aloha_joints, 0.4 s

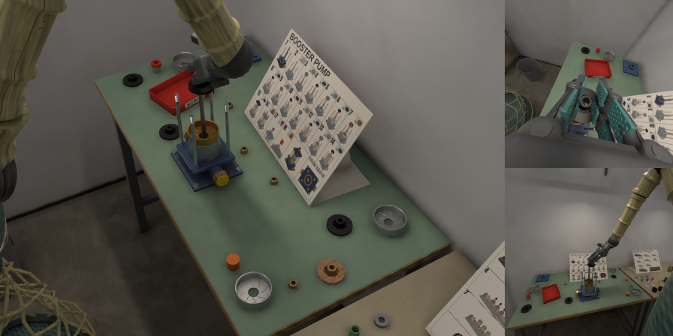R joints 155 16 -18 124 71 -47 37, 647 -283 325, 38 66 -65, 86 -50 -1, 20. Torso joints 705. Base. Camera -225 -954 1112, 60 36 -71, 52 -86 0
[2.698, 0.278, -0.320, 2.170, 1.234, -0.821, 0.640, 0.18, 0.705, 0.000, 0.000, 0.000]

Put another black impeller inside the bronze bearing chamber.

[2.668, 0.277, -0.288, 2.161, 1.273, -0.803, 0.618, 0.11, 0.706, 0.000, 0.000, 0.000]
